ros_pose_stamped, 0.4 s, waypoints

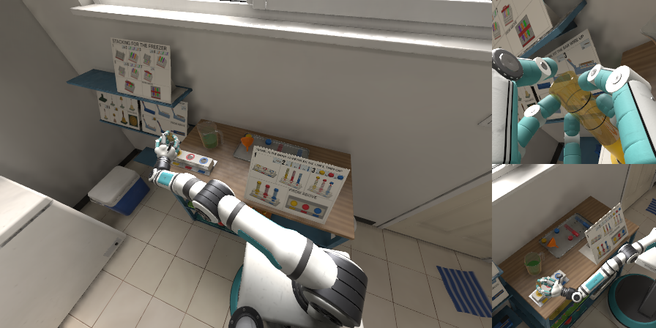R 599 719 192, 97 25 1, 0 3 -100, 53, tips 0 -39 147, 20 -7 147, 21 24 148, -21 25 148, -21 -7 146. Base. Camera 16 204 818, 60 10 -79, 16 -99 0
pose: {position: {x: 0.5991, y: 0.7194, z: 0.1920}, orientation: {x: -0.551, y: 0.439, z: -0.429, w: 0.566}}
gripper: {position: 0.0529}
thumb: {thumb_x: 0.0000, thumb_y: -0.0390, thumb_z: 0.1466}
index: {index_x: 0.0201, index_y: -0.0070, index_z: 0.1465}
middle: {middle_x: 0.0207, middle_y: 0.0240, middle_z: 0.1479}
ring: {ring_x: -0.0211, ring_y: 0.0249, ring_z: 0.1480}
little: {little_x: -0.0211, little_y: -0.0069, little_z: 0.1464}
base: {forward: 0.0000, left: 0.0000, turn_left: 0.000}

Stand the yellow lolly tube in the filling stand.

pose: {position: {x: 0.6014, y: 0.7169, z: 0.1825}, orientation: {x: -0.550, y: 0.445, z: -0.423, w: 0.567}}
gripper: {position: 0.0378}
thumb: {thumb_x: 0.0000, thumb_y: -0.0391, thumb_z: 0.1467}
index: {index_x: 0.0039, index_y: -0.0019, index_z: 0.1377}
middle: {middle_x: 0.0107, middle_y: 0.0176, middle_z: 0.1439}
ring: {ring_x: -0.0104, ring_y: 0.0173, ring_z: 0.1432}
little: {little_x: -0.0047, little_y: -0.0022, little_z: 0.1378}
base: {forward: -0.0001, left: 0.0001, turn_left: 0.000}
